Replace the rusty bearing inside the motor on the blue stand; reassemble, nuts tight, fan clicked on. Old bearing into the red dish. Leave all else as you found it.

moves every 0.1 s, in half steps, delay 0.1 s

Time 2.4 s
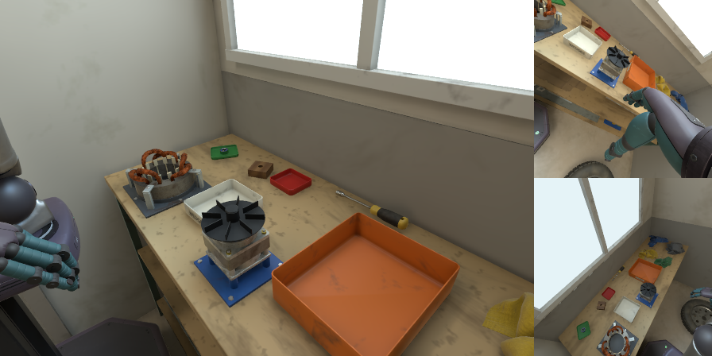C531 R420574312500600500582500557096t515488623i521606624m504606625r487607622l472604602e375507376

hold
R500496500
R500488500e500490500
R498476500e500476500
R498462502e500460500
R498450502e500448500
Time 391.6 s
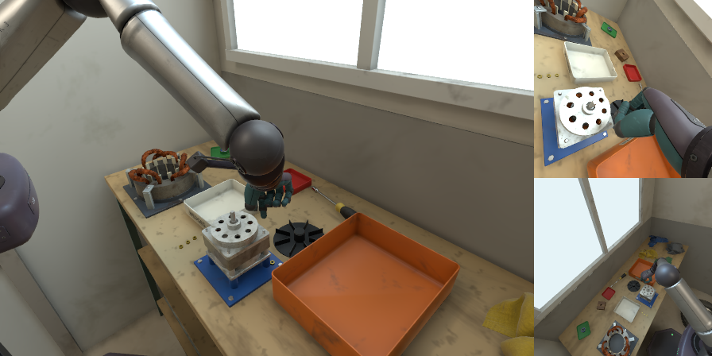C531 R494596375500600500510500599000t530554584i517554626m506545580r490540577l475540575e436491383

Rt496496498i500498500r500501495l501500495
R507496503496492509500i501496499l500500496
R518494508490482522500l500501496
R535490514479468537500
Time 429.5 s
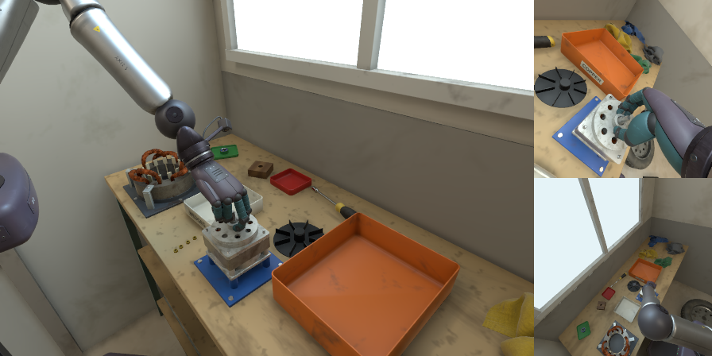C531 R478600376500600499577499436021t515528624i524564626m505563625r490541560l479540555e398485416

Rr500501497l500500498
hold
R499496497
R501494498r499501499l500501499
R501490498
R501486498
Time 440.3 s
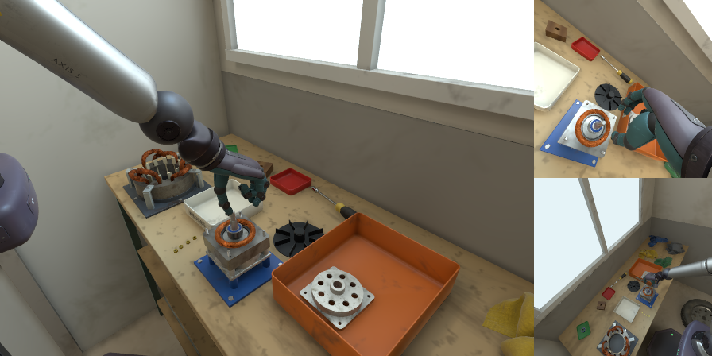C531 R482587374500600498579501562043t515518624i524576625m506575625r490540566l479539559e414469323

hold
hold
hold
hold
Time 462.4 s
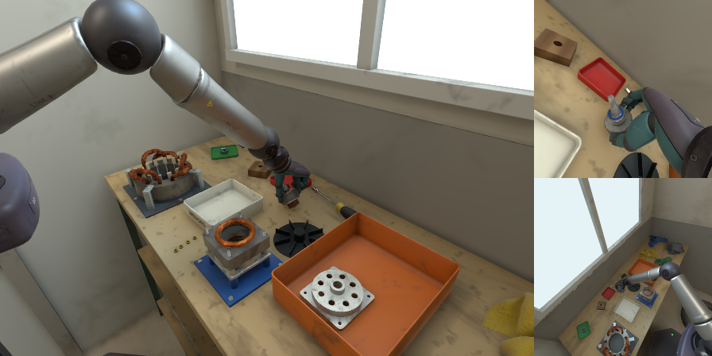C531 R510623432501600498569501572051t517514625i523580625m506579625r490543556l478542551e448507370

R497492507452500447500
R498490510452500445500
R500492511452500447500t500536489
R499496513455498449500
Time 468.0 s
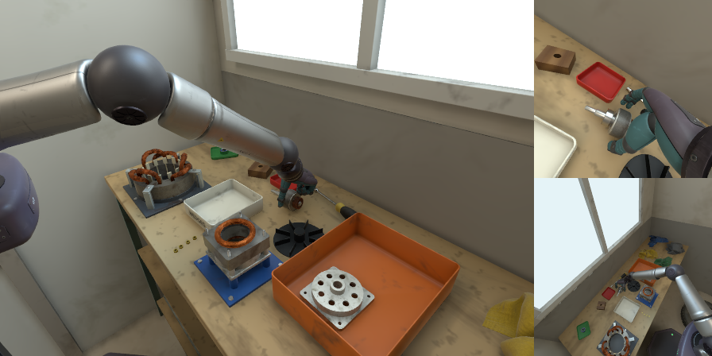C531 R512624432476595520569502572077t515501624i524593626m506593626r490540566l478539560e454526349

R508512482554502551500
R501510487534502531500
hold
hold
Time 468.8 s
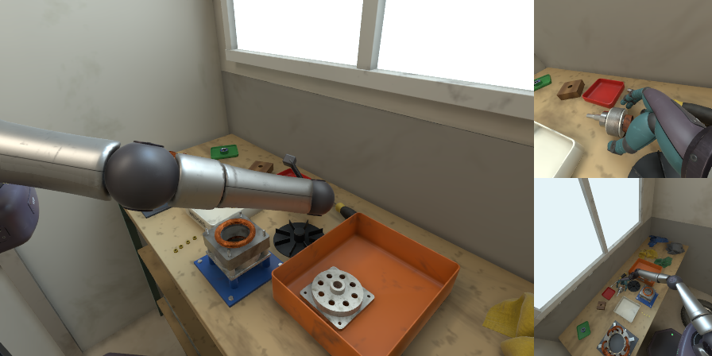C531 R514626430449571549570500572077t515501624i524593626m506593626r490540566l478539560e453552344

R497500501
R497502503t500505500i500497500m500495500
R495504502500496500500t500505500i500497500m500495500
R497504503t500505500i500497500m500495500
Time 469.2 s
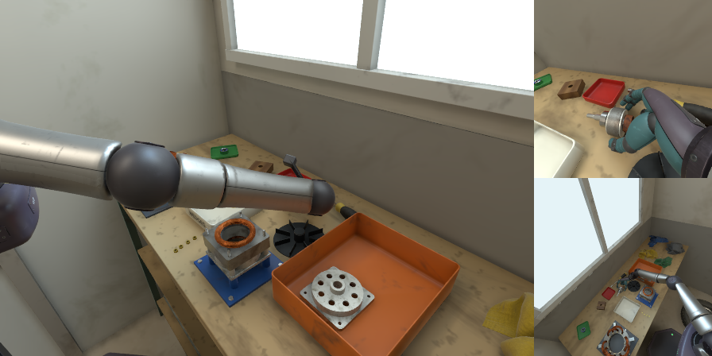C531 R514626430449570549569500572068t515506624i524590626m506588626r490540566l478539560e453553345

Rt500505500i500497500m500495500
Rt500504500i500497500m500495500
Rt500504500i500497500m500495500
Rt500499500i500496500m500495500
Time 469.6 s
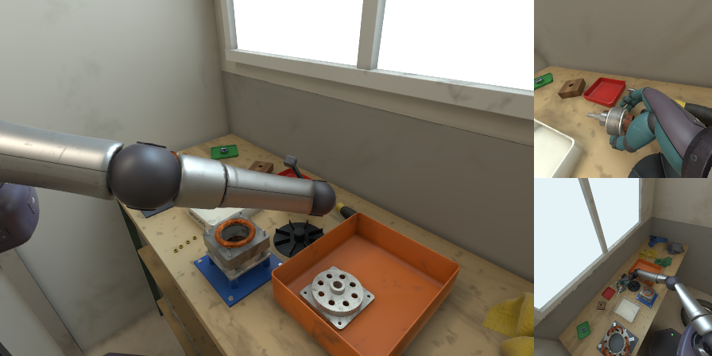C531 R514626430448570548568500573058t515511624i523585626m506581626r490540566l478539560e453554346

Rm500500499
Ri500496500
Ri500496500
Ri500496500
R496498498t500504500i500499499m500499500
Rt501518498i499492499m500492499r500500498l501501498
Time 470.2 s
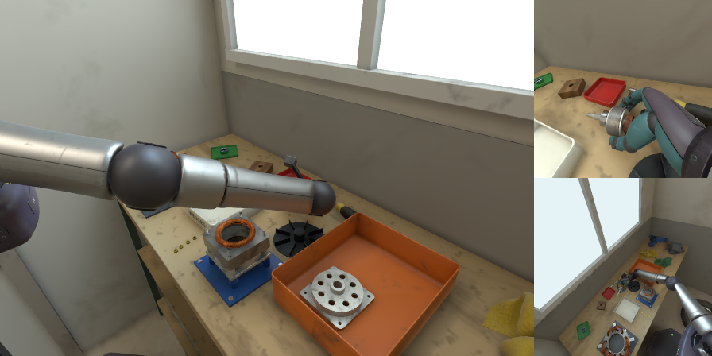C531 R513627430448570548568500573057t515510624i524581626m506582625r490540566l478539560e453554346

Rt502531494i499486498m500486497r500500497
Rt503536492i499481497m499483496l501500497
R498494499t502534492r500500497l501500497
R498482499t503536491i498479496m499481495r500500497
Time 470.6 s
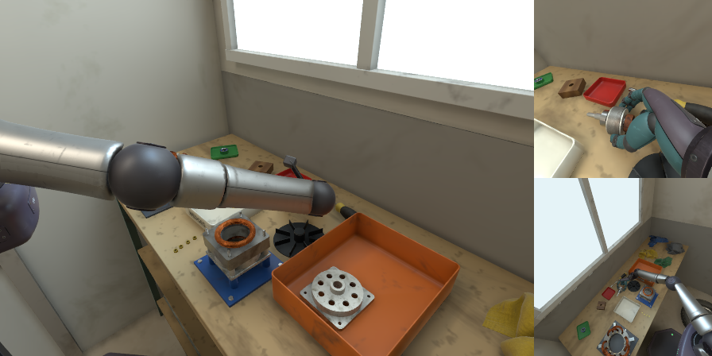C531 R513627430448570548568500573052t515514624i524580625m506580625r490540563l479539557e453554346

R497460501496500494500m500481495l500500498
R497426503486500483500r500500497l500500498
R496394505472500470500
R491374505459500455500i498482497r500501497l500501498
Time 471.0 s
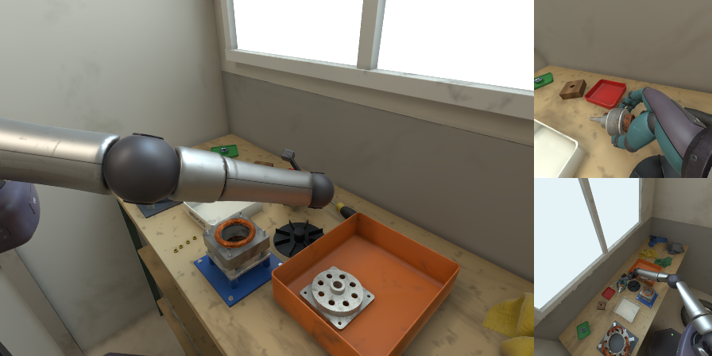C531 R513622431451574546568500573051t512513624i524578625m505580625r490540560l479539554e454549344

R488376508448500446500
R486390507440500438500t507537490l500501498
R483404508438500434500
R481414502437500432500r500501499l500501499
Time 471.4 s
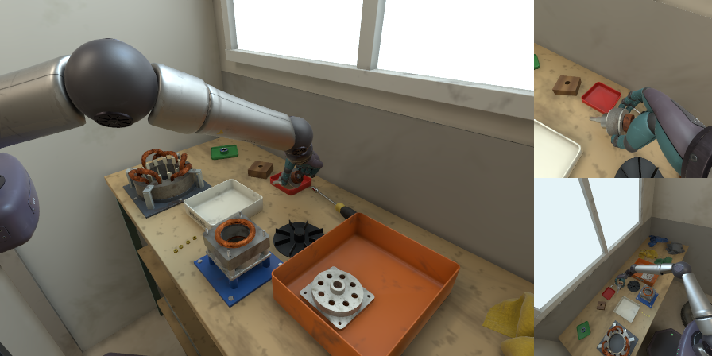C531 R513607431470592527568501573051t513513624i524578625m505579625r490541557l478540552e453520343

R479416497440500433500
R475418487445500438500
R474420479449500444500i498481496r499501499l500501499
R471424472453502448500
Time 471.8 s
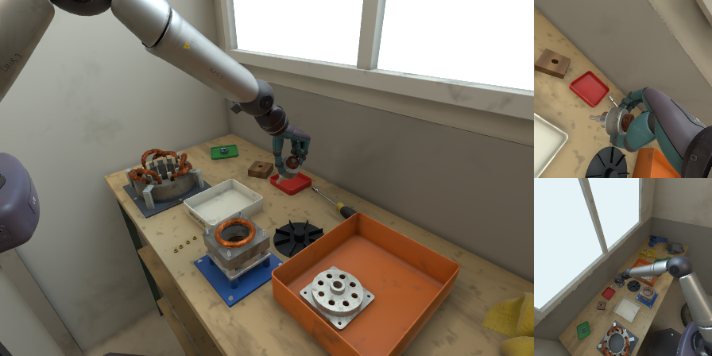C531 R510596430506599492568501573051t516513625i524579626m505579625r490542557l478541551e440489365

R469428466456502451500
R466430463459504455500
R462430454460504458500
R453430439460504458500
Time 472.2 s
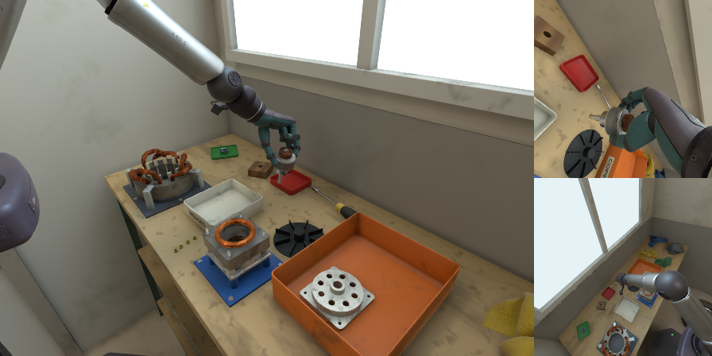C531 R506587424529591470570501572051t517513625i524579625m506579625r489542556l478542551e418477392

R444432424460506458500t500537490r500501500
R434440408466506465500
R429450395473508472500
R425464385483508484500
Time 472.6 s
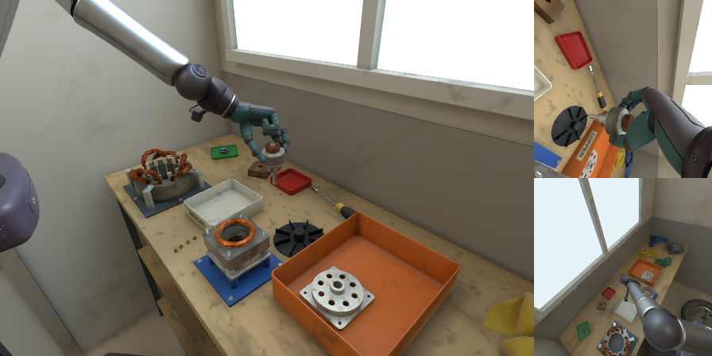C531 R498578412545576453572501570051t517513625i524579625m506579625r490543556l478542551e392480415

R424480377491510491500e428520529
R423490375495510496500e447508515
R421498374496510498500e461506509
R424504382498510499500t499537490e476504504
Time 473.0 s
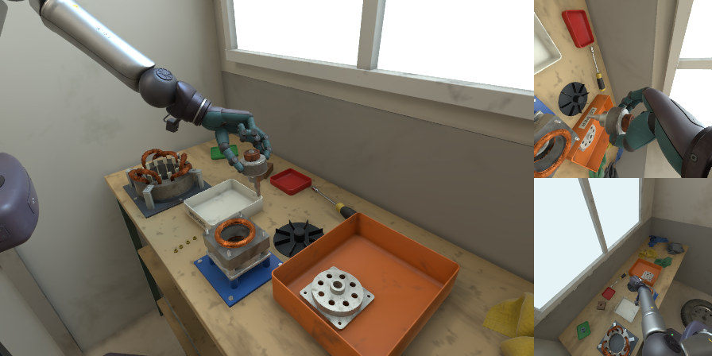C531 R487575394547571447575500566051t517513625i524579625m506579625r490543556l478542551e378482421

R433514395e490512508
R453528424e504530520
R472538456e512544527
R488532479e513536524
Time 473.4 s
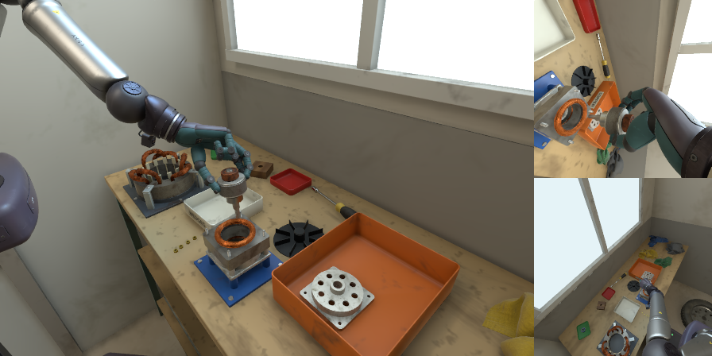C531 R478578379545571446577500564051t516513625i524579625m506579625r490543556l478542551e375484423

R494520493500502500500e508522512
Re503508503
R497500497t499536490
hold
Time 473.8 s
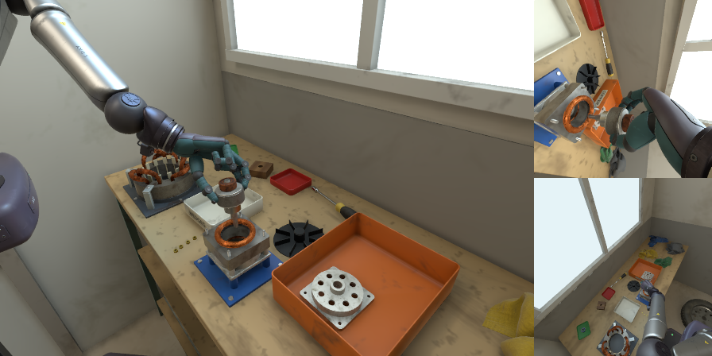C531 R477582378544571445577500563051t516513625i524579625m506579625r490543556l478542551e377489426

hold
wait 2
R500496496
R502496496
hold
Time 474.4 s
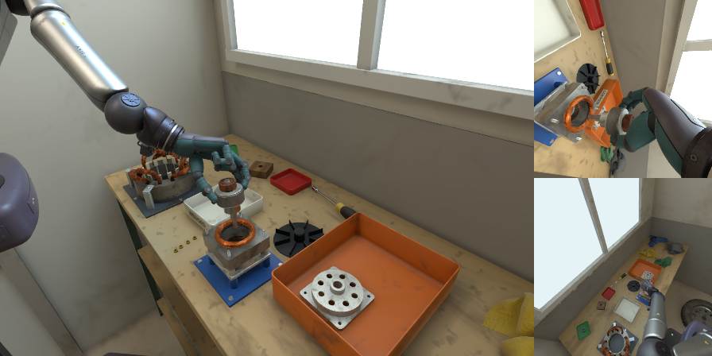C531 R477582378544571445578500563051t515513624i524579625m506579625r490543556l478542551e377489426

hold
R499496497
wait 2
R500502496505500502500
R500508496511500505500
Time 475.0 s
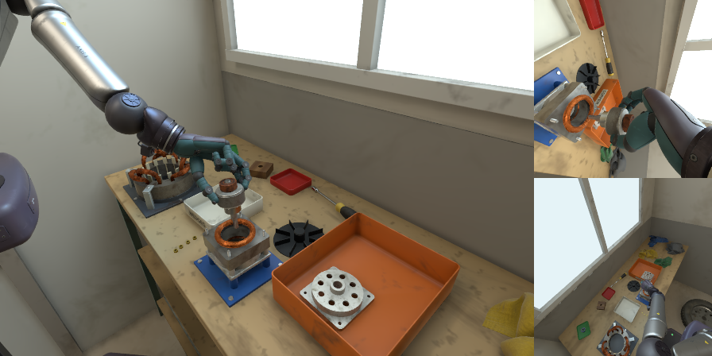C531 R477582377544571445578500563051t515513624i524579625m506579625r490543556l478542551e378489426

R501522494515500507500
R501534494515500507500
R500548496511500505500
R499558497507500503500
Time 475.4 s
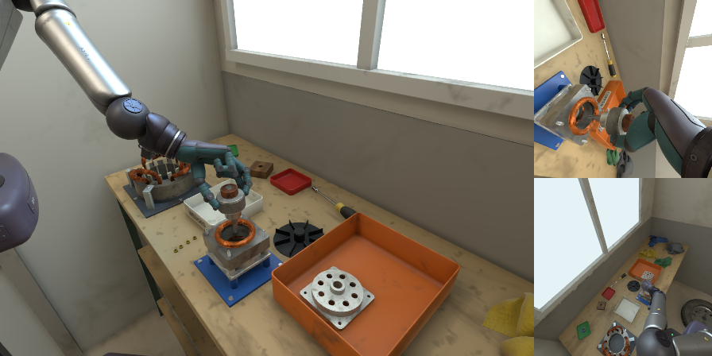C531 R477586377542576450578499563051t515513624i524579625m506579625r490543556l478542551e382487424

R496560498
R496558498
R499548497
R499538497
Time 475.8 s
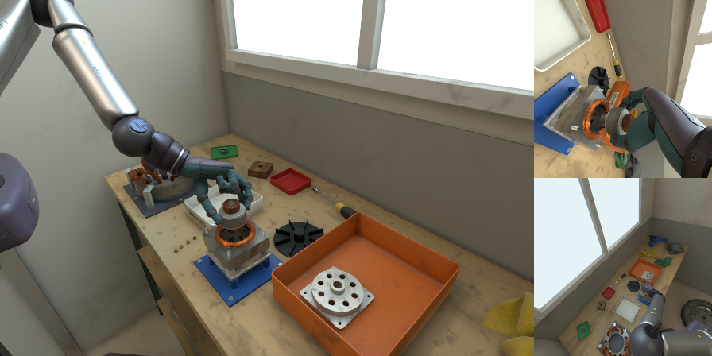C531 R477596377541577451578498563051t515513624i524579625m506579625r490543556l478542551e388495427

R499524497
hold
hold
hold
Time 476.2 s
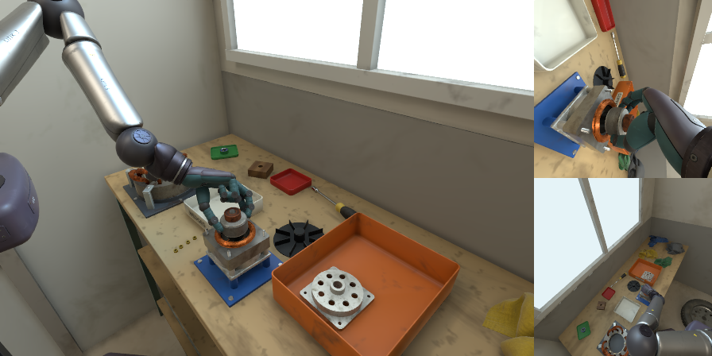C531 R477600377541577452578498563051t515513624i524579625m506579625r490543556l478542551e390501430

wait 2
R498498499
hold
R498500499
R498502499
R499502497
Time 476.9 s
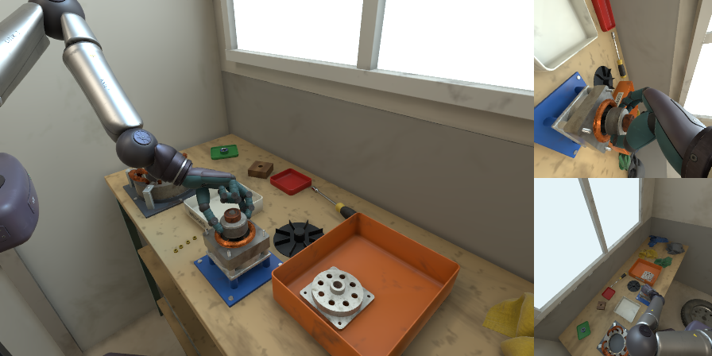C531 R477600377541577452578498563051t515513624i524579625m506579625r490543556l478542551e390502430

R499502497
R499502497
R498502499
R498504499
